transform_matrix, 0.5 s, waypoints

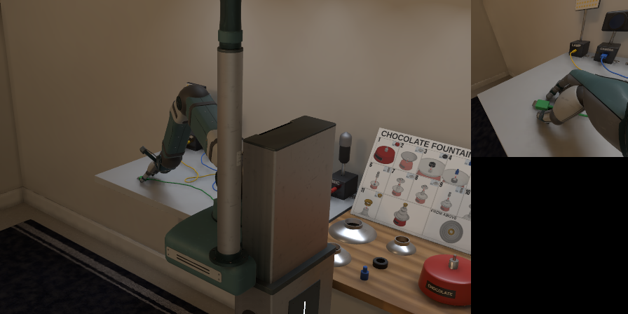R 755 -290 16, 63 25 -73, 39 -92 2, 19, tips 15 23 125, 15 71 125, 7 43 74. Base. Camera -892 1118 946, 61 -70 -37, -75 -66 1
matrix: 0.669 0.391 0.633 0.755 0.299 -0.920 0.253 -0.290 0.681 0.020 -0.732 0.016; gripper: 0.019; thumb: 0.015 0.023 0.125; index: 0.015 0.071 0.125; middle: 0.007 0.043 0.074
base: 0.000 0.000 0.000

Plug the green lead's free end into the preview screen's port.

matrix: 0.667 0.392 0.633 0.757 0.301 -0.920 0.253 -0.288 0.681 0.022 -0.732 0.012; gripper: 0.011; thumb: 0.015 0.029 0.125; index: 0.015 0.067 0.125; middle: 0.007 0.044 0.073
base: 0.000 0.000 0.001
